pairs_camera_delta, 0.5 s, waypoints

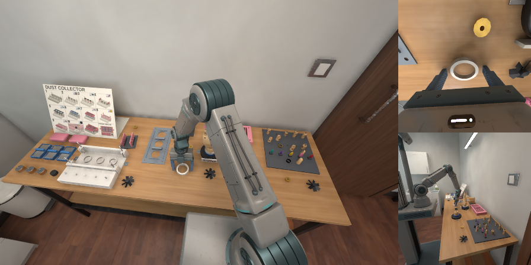R -87 189 859, -1 84 54, 100 3 -3, 86. Base. Camera 784, 0 -66 -75

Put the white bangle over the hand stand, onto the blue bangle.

position x=+0 y=+0 z=+0 rotation rx=+0.0 ry=+0.5 rz=+0.8 grip=-31
